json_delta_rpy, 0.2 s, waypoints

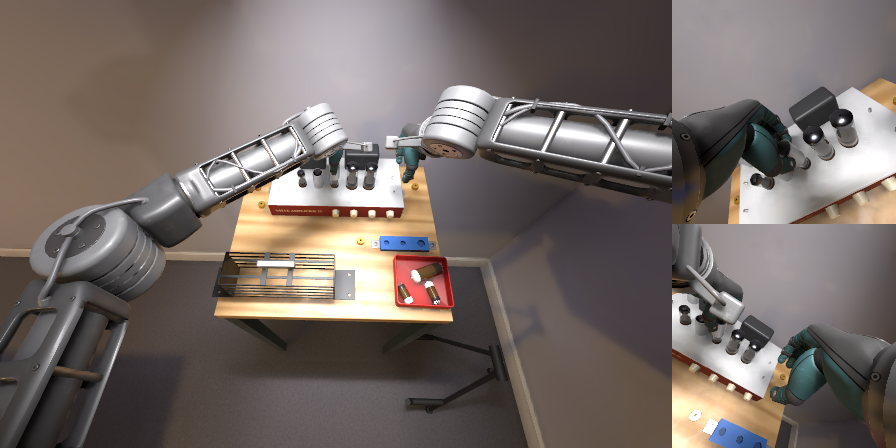R 630 -141 217, 0 0 -100, 100 -1 0, 39, tips 16 20 124, 24 74 126, 6 74 125, -10 40 66. L 710 13 139, 2 -2 -100, -100 0 -2, 23, tips 15 -28 124, 24 -66 126, 7 -66 125, -10 -41 61. Head 1 59. Camera 228 1 649, 51 1 -86, 2 -100 0

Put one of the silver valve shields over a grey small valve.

{"right": {"position": {"x": 0.0, "y": 0.0, "z": 0.1}, "thumb": {"thumb_x": 0.0, "thumb_y": 0.1, "thumb_z": 0.0}, "middle": {"middle_x": 0.3, "middle_y": 0.6, "middle_z": 0.5}, "ring": {"ring_x": 0.0, "ring_y": 0.0, "ring_z": 0.1}}, "left": {"position": {"x": 0.5, "y": 0.0, "z": -21.0}, "grip": 0.09, "thumb": {"thumb_x": 0.0, "thumb_y": -3.9, "thumb_z": -0.7}, "index": {"index_x": -0.2, "index_y": 1.5, "index_z": -0.3}, "middle": {"middle_x": -0.1, "middle_y": 2.4, "middle_z": -0.7}, "ring": {"ring_x": 0.0, "ring_y": -0.1, "ring_z": 0.0}}, "head": {"pan": -0.1, "tilt": -0.1}}
